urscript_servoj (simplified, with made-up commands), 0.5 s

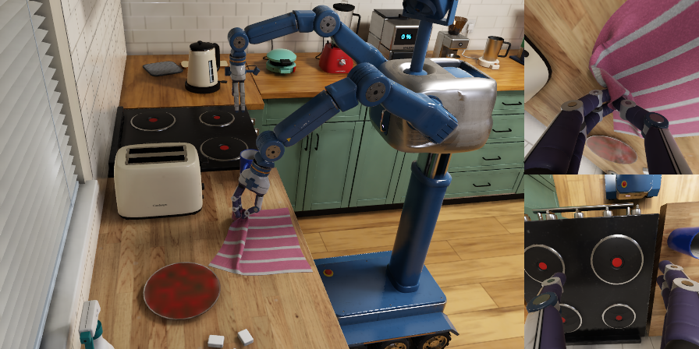R joints 135 0 60 0 -73 -90, 660 -225 203, 0 0 -100, 0 100 0, 126, tips 0 -75 146, 12 74 147, -12 74 147. L joints 126 8 72 -8 -33 -39, 719 298 69, 33 4 -94, -76 60 -24, 0, tips 0 9 147, 12 -3 147, -12 -3 148. Torso joints 751. Camera 908 1398 931, -18 -82 -54, -98 19 5
right: servoj([2.3484, 0.0002, 1.0515, -0.0001, -1.2805, -1.5706])
right: rq_move(0)
right: set_thumb([0.000, -0.075, 0.146])
right: set_index([0.012, 0.074, 0.147])
right: set_middle([-0.012, 0.074, 0.147])
left: servoj([2.2028, 0.1451, 1.2614, -0.1364, -0.5828, -0.6757])
left: rq_move(255)
left: set_thumb([0.000, 0.009, 0.147])
left: set_index([0.012, -0.003, 0.147])
left: set_middle([-0.012, -0.003, 0.148])
set_torso([0.751])

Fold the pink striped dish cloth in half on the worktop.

right: servoj([2.3475, 0.0003, 1.0501, -0.0001, -1.2802, -1.5707])
left: servoj([2.3056, 0.1789, 1.4633, -0.1793, -0.6908, -0.0970])
left: set_thumb([0.000, -0.004, 0.140])
left: set_index([0.012, 0.005, 0.143])
left: set_middle([-0.012, 0.008, 0.143])
